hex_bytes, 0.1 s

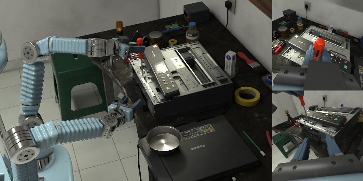R -97 1134 1376, 40 24 88, 91 0 -42, 48. L -58 1016 1598, 75 39 53, 57 1 -82, 24. Camera 1298, -4 62 79, 100 7 0

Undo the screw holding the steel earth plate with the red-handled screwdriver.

8007FE8018018008007C18147F07FF68F7E9883FF2
